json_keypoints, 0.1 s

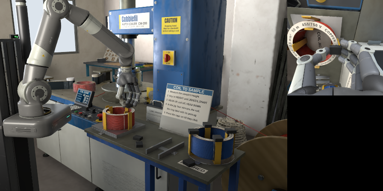R 428 299 130, 3 3 -100, 58 81 4, 35, tips 0 -29 176, 30 24 177, 0 30 178, -30 23 177. Base. Camera 712 -1057 496, -14 96 -23, 99 14 -1
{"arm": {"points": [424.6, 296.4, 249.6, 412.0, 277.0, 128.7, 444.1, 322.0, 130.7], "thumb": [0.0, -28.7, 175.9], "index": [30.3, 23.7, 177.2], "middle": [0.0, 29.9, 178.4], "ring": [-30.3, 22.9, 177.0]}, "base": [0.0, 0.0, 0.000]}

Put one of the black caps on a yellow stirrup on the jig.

{"arm": {"points": [425.1, 295.7, 247.9, 417.0, 282.3, 127.2, 440.5, 315.3, 128.8], "thumb": [0.0, -24.2, 174.8], "index": [30.3, 24.7, 177.2], "middle": [0.0, 22.9, 176.5], "ring": [-30.3, 23.4, 177.1]}}
